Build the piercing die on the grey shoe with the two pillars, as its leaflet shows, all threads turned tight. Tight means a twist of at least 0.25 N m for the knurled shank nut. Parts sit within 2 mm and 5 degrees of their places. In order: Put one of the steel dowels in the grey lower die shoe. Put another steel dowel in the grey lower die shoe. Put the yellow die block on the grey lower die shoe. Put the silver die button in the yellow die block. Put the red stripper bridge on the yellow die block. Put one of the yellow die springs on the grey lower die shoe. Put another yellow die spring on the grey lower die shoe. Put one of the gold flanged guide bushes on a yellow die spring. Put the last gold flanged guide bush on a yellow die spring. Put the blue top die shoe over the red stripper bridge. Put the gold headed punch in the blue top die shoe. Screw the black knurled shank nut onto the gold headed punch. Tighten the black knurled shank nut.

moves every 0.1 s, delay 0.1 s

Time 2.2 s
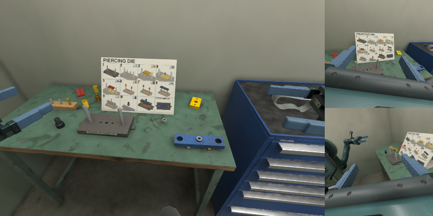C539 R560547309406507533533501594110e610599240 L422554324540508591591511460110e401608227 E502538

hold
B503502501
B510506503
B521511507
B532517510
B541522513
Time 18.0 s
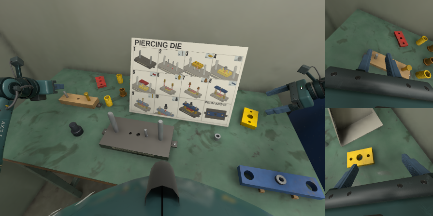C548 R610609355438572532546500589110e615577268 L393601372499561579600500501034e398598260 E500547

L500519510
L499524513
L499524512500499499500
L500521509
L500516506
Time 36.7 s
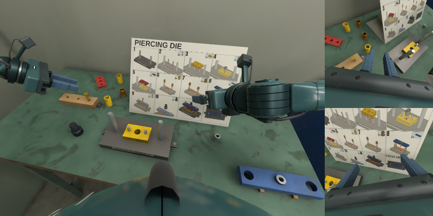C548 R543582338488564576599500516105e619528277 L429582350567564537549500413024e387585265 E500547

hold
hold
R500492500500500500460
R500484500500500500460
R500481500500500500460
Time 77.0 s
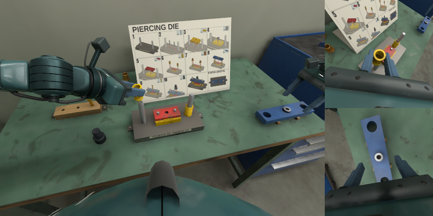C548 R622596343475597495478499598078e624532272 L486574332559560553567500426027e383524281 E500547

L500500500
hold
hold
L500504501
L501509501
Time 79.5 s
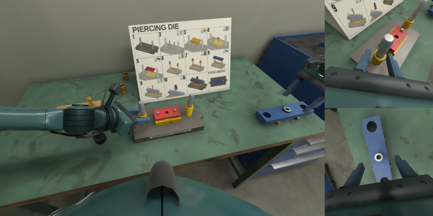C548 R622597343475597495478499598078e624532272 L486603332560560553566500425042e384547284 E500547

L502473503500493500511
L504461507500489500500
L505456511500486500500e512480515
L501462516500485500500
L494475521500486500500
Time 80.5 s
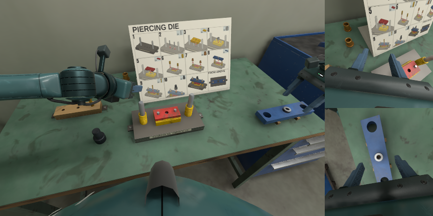C548 R622596343475597495478499598078e624532272 L472586354530560574593500463053e386540287 E500547

L460522539500485501500
L466522540500485500500
L473521539500485500500
L483518533500488500500e516507515
L492512524500491501500
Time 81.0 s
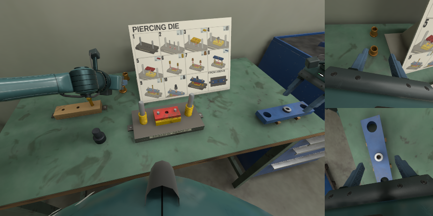C548 R622596343475597495478499598078e624532272 L457596373511561579599500486053e388545289 E500547

L498506512
L500502503500498500500
hold
hold
L501510506
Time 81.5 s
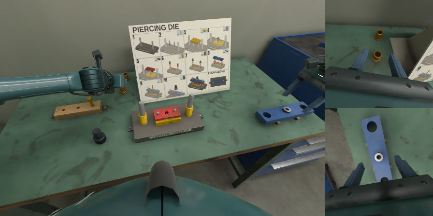C548 R622597343475597495478499598078e624532272 L456599377506561579600500492053e392546293 E500547

L502520512
L502525513
L501524511501501500500
L501521509
L501517506
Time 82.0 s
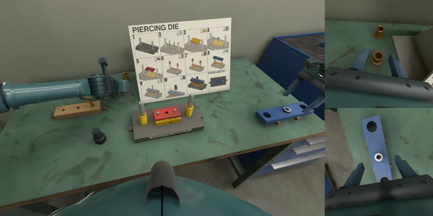C548 R622597343475597495478499598078e624532272 L457609383507560579600500491053e396552295 E500547

L501509503
L500504501
hold
hold
L500499500500500500460
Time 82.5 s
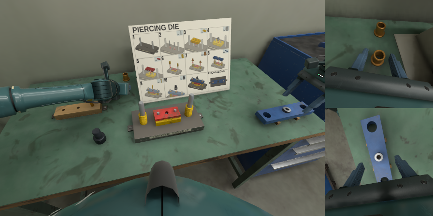C548 R622597343475597495478499598078e624532272 L457612384507560580600500491053e398555296 E500547

L500499500500500500460
L500500500500500500460
L500500500500500500460
hold
hold
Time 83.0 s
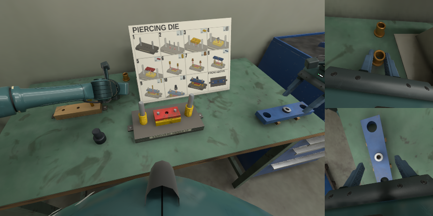C548 R622597343475597495478499598078e624532272 L457612384507560580600500491026e398554296 E500547

L500498499e500496501
L501489498e498490501
L503477495
L508467487
L514463478500501500500
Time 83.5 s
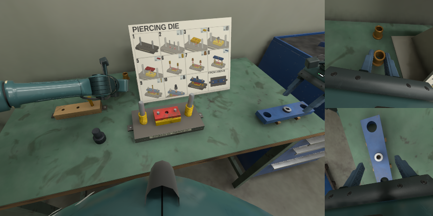C548 R622596342475597495478499598078e624532272 L458604381507560580600500491026e396549295 E500547

L522465471
L527470468e502486503
L533473468500501500500e509486508
L537476468
L540479470
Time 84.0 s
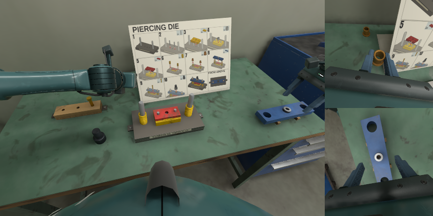C548 R622596343475597495478499598078e624532272 L473588365508560579599500489026e398543297 E500547

L542481472500501500500
L544484474
L546486475500501500500e537493520
L547487478e542493520
L548488480500501500500e545494517
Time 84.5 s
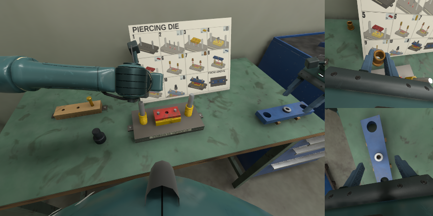C548 R622597343475597495478499598078e624532272 L496580351509560579599500488026e415540307 E500547

Re500500500 L550491482e548495514
L550493484500501500500
L548495486500502500500
L543496489
L533501493
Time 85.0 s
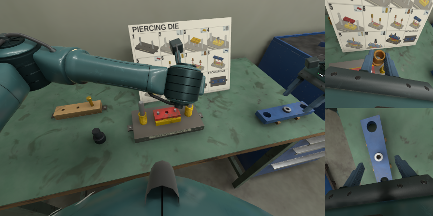C548 R622596343475597495478499598078e624532272 L521576343511560579599501486026e440539312 E500547

L523504496500501500500
L511504498
hold
hold
L500500500
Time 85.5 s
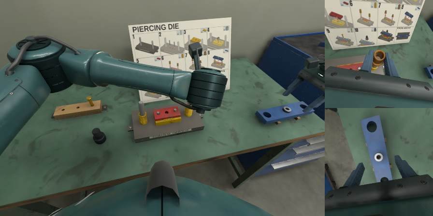C548 R622596343475597495478499598078e624532272 L527578341511560579599501485026e446540312 E500547

hold
L500504500
L500507499
L500509499501500499500
L500509500
L500512500
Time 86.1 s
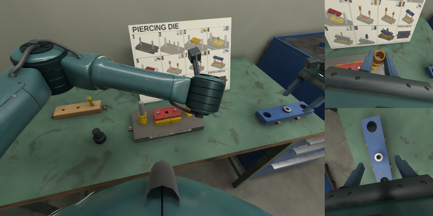C548 R622596343475597495478499598078e624532272 L527581341512560579599500485026e446542312 E500547

L500516500
L500520500
L500520500
L500518500e503507499
L500514500e501503500
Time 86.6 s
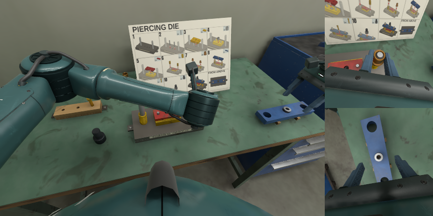C548 R622597343475597495478499598078e624532272 L527591341512560579599500485026e447547311 E500547

L500511500
L500508500
L500503500
hold
L500501500
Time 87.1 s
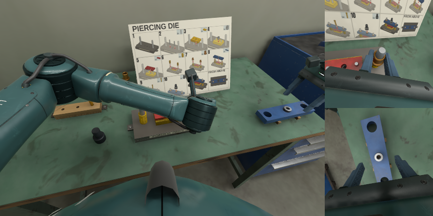C548 R622596343475597495478499598078e624532272 L527593341512559579599500485026e447547311 E500547

hold
L500501500499500500516
L500501500500500500500
L500498500
L500487500
L499475501500501500511
L495464503
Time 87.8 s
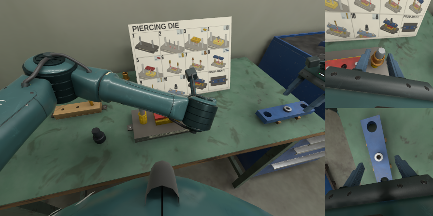C548 R622596342475597495478499598078e624532272 L527590341512559579599500485046e446545311 E500547

L490459505500501500500
L482462508500502500500
L473472512500502500500
L462483516500502500500
L455493518500502500500e449493491
